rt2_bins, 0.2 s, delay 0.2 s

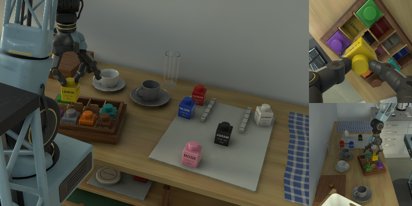R 502 174 193, 0 -1 -100, 88 -47 1, 26, tips 0 -26 175, 30 94 176, 0 23 177, -30 95 176. Base. Camera -494 -529 849, 79 31 -53, 40 -91 7

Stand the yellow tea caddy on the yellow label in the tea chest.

0 128 135 125 128 128 128 236 128 128 128 128 128 128 128 128 128 128 128 128 128 128 128
